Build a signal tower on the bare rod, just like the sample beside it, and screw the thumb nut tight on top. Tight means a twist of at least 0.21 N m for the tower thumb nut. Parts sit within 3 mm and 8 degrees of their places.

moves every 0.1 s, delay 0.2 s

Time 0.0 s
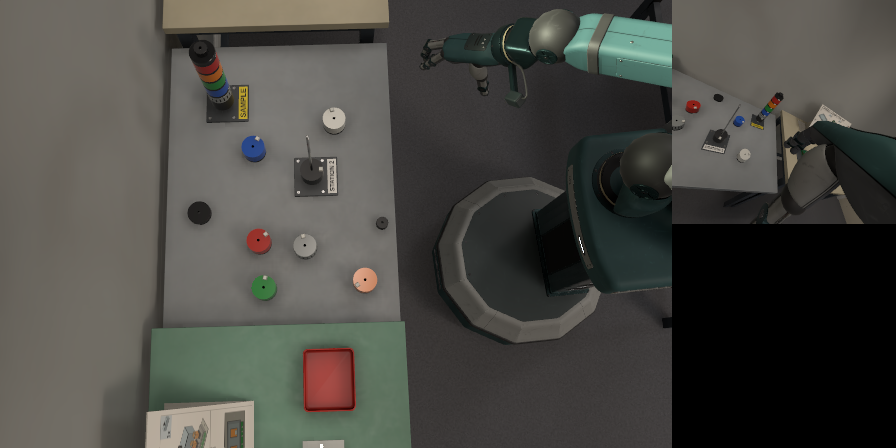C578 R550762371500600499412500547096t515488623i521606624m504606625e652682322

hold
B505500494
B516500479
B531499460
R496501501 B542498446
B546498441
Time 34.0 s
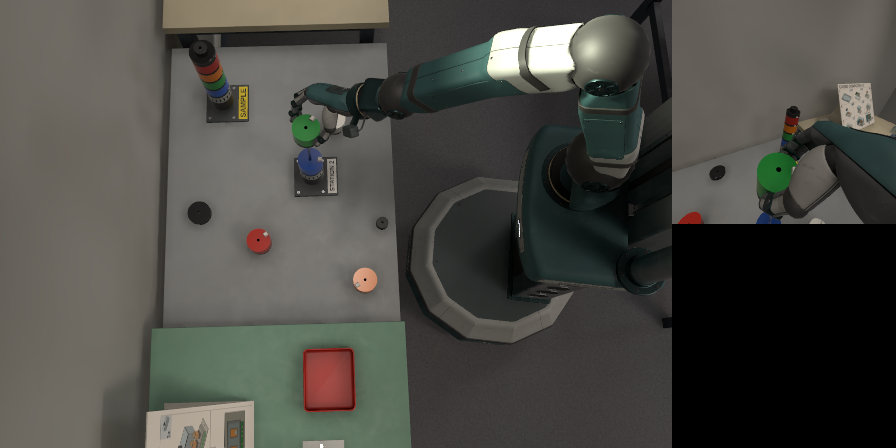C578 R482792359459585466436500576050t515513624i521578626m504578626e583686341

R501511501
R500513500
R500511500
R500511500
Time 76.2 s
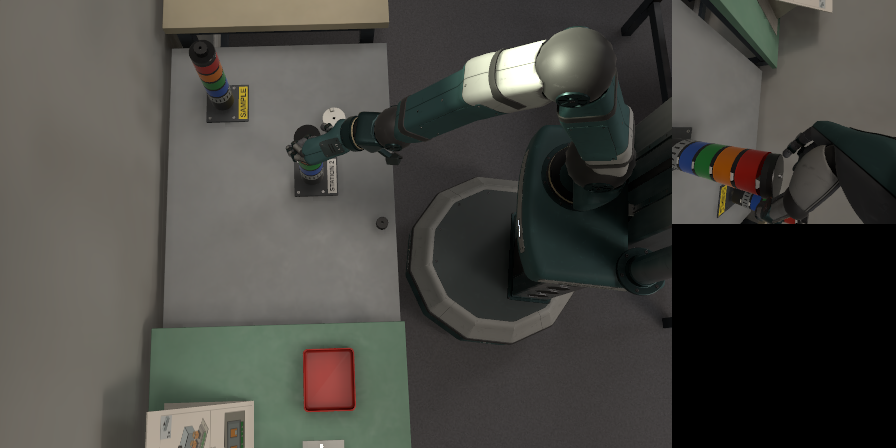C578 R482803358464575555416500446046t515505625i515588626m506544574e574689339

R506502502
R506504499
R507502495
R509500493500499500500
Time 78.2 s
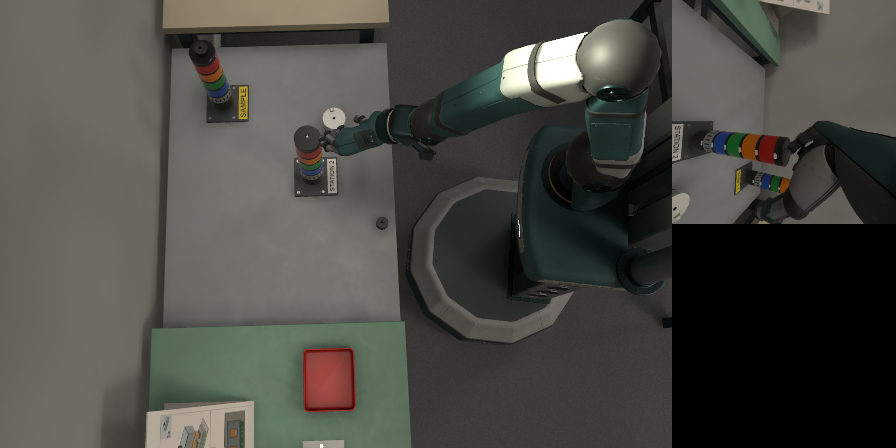C578 R499801362468575557413500451046t515505625i515588626m506544574e586685339

R504499501500500500500
R500500501
hold
R501500500499501500500t500504500i500496500
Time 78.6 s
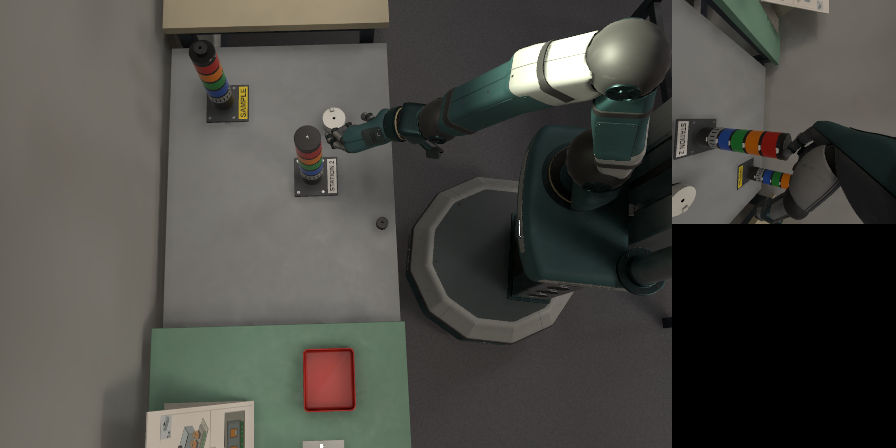C578 R502800363468575558412500452046t515505625i515588626m506544574e588684339

R504503499497502498500t500509500
R507507498494505496500i500496500
R510511497490508495500t500502500i500496500
R512514495487510495500t500502500i500496500
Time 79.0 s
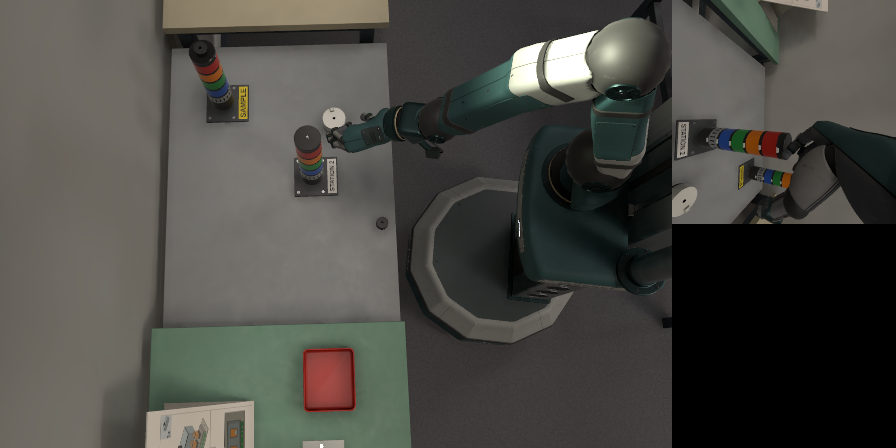C578 R503801363470576557412500453041t515508625i515586626m506544574e588684339

R512517494486511495500i500496500
R510519493486512495500t500502500i500497500
R508520493486512495500
R507520494487513496500t500503499i500495499
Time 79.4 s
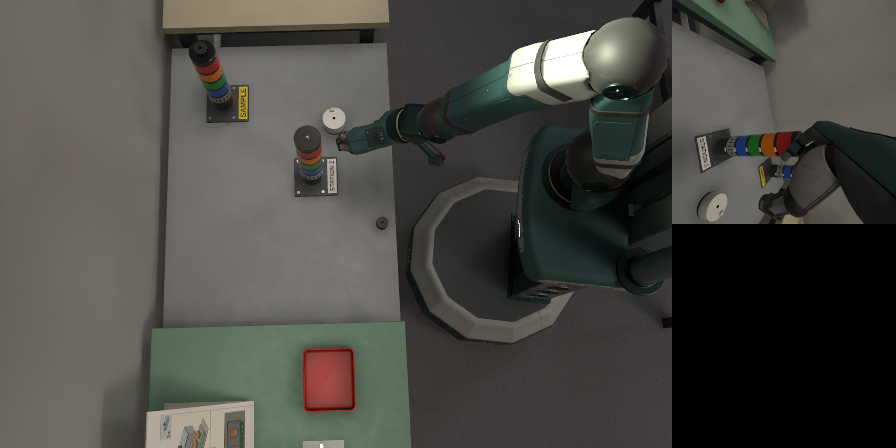C578 R508807360482587546406499465035t515513625i515581626m506544574e587684339

R506520494487513497500t500499500i500499500
R504520494487514498500t500500499i500501500
R503519495488514499500t500499500
R502519496488514499500i500501500
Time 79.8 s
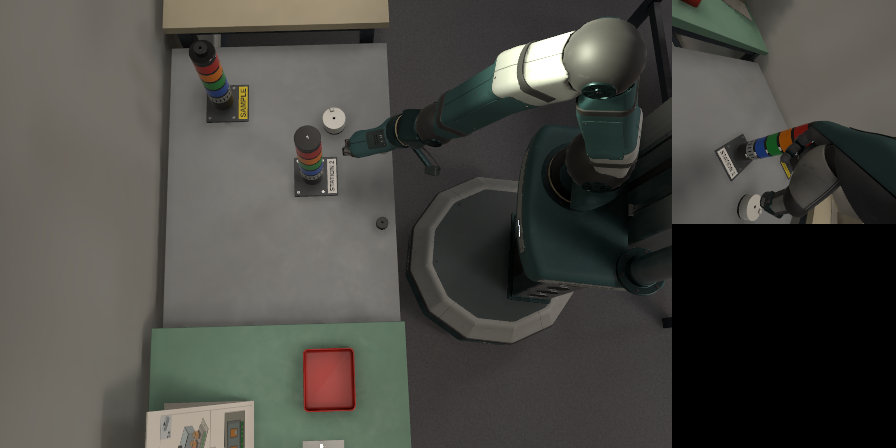C578 R511816357495595531401500483030t515515624i515577625m506544574e581686341

R501519496488514500500
R501519496489515501500
R500518496489515502500
R500518497489515502500
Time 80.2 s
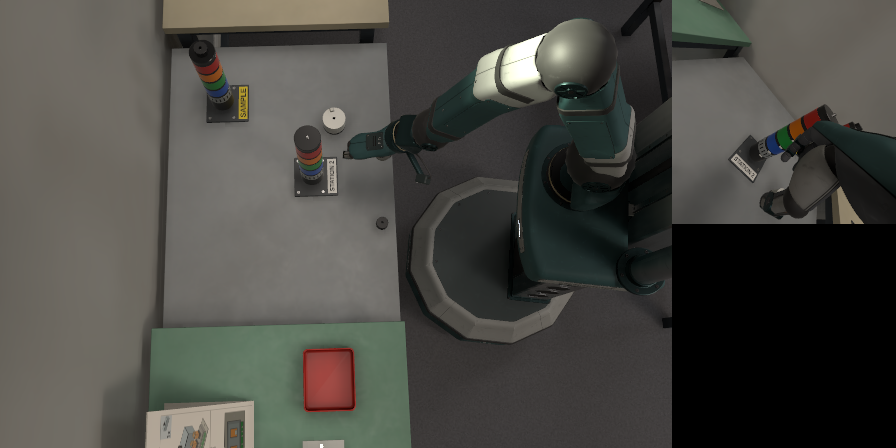C578 R512824355501599514400500504033t515514624i515579625m506544574e574690342

R501519496489515502500
R502520496489515503500
R503521494489515504500
R504522493489514505500
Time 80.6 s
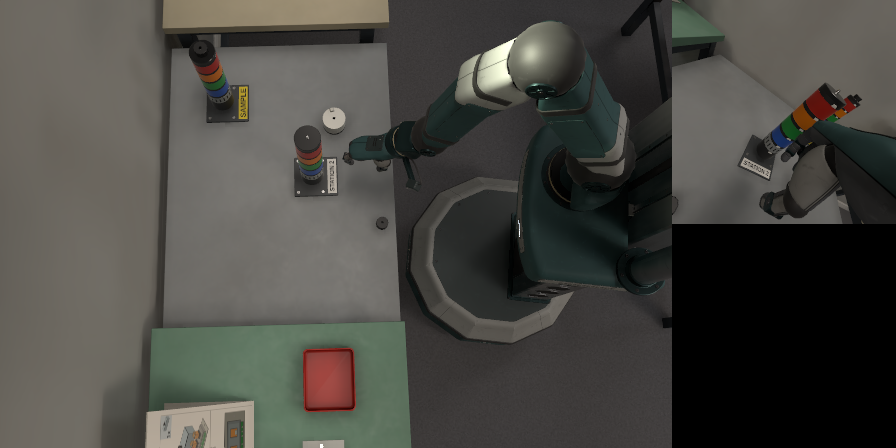C578 R513832352499600497403500526033t515514624i515579625m506544574e566695344

R505524491489514505500
R508525489489513506500
R513529485488513507500
R518532480488512508500
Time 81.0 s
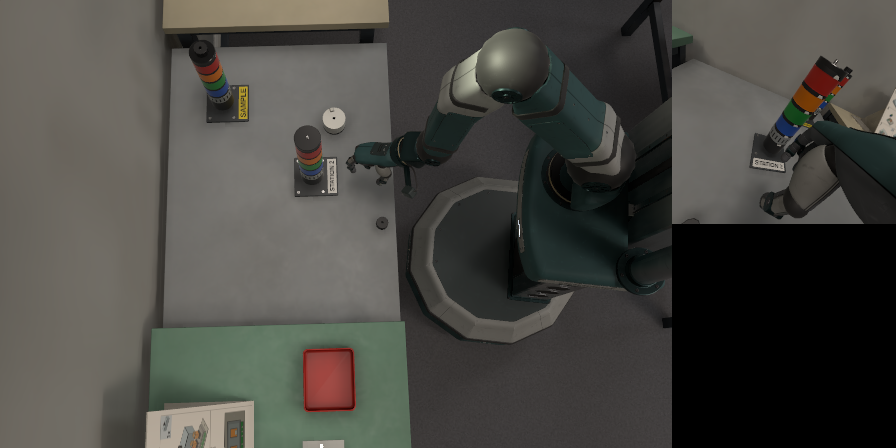C578 R514841349491598482411500546033t515514624i515579625m506544574e556703346

R523534476489509508500
R526533474490506508500
R523526478492503506500
R516518484495501504500
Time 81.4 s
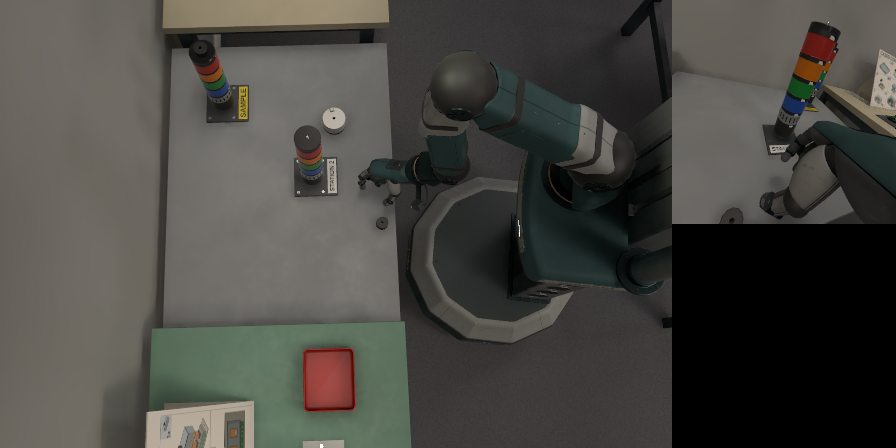C578 R520854341477592469420500560033t515514624i515579625m506544574e542720345

R508509491497500502500
R503503496499500501500
hold
hold
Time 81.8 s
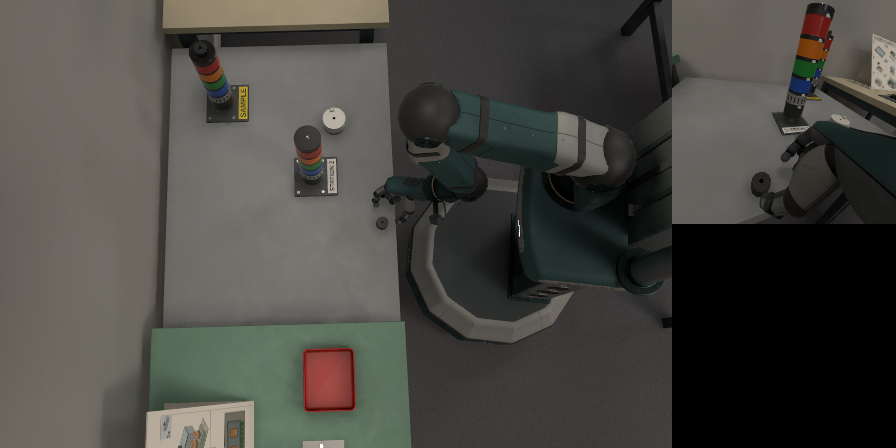C578 R527862334470588462422500562033t515514624i515579625m506544574e533736341

hold
hold
hold
R500501500
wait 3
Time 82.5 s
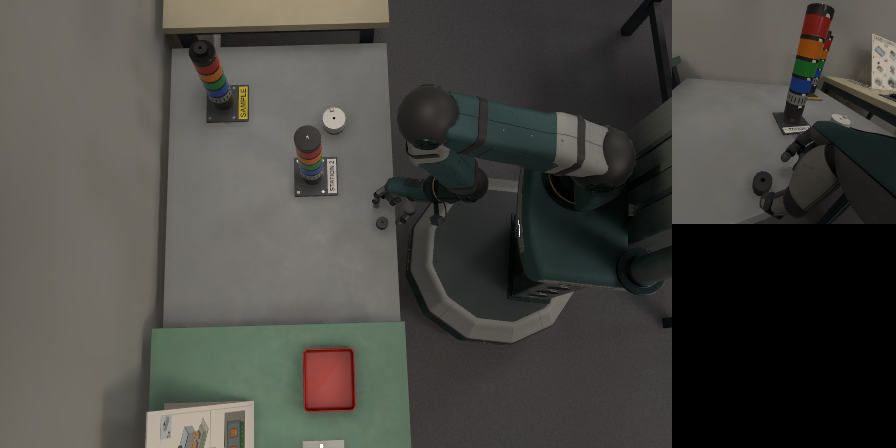C578 R527862333470587462421500562033t515514624i515579625m506544574e533736341

R497507495500499500500
R494514491500497500500t500505500i500495500
R493517490500497500500
R494514492500497500500t500505500i500495500
R496508495t500504500i500495500
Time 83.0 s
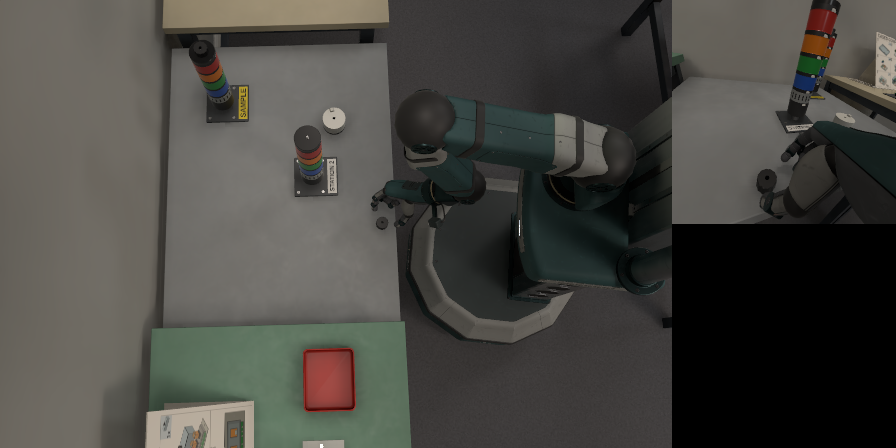C578 R526865331471587461420500560031t515515624i515578625m506544574e532739340

Rt500504500i500495500
Rt500504500i500495500
Rt500504500i500495500
Rt500504500i500495500
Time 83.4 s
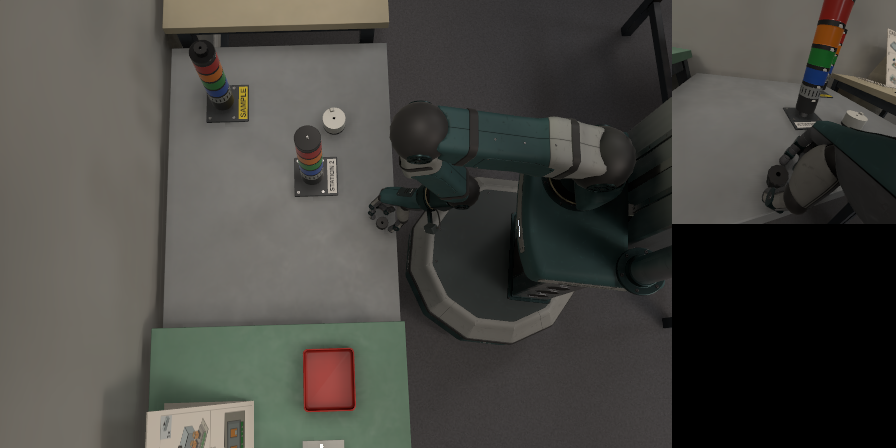C578 R524869329472587460419500558023t515520624i515572625m506544574e531743337

Rt500504500i500495500
Rt500504500i500495500
Rt500502499i500497499
Rt500506499i501493498m500500498
